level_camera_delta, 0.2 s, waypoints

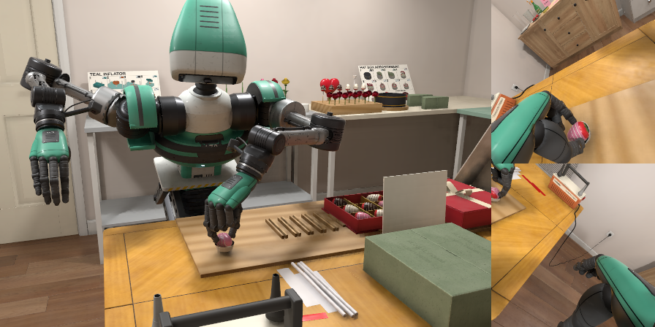R -409 301 931, 0 100 0, 34 0 -94, 96, tips 15 -12 123, 21 106 124, 4 106 125, -13 107 122, -28 104 102. L -50 385 870, 0 100 0, 81 0 59, 13, tips 15 -27 124, 15 -67 125, 7 -44 71, -10 -40 63, -21 -39 57. Base. Camera 435, 0 25 97, 100 1 0

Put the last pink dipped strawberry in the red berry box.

R500500500 L521469515500496500487t500493498i501507498m500500498r500500498l501499497 B500500500
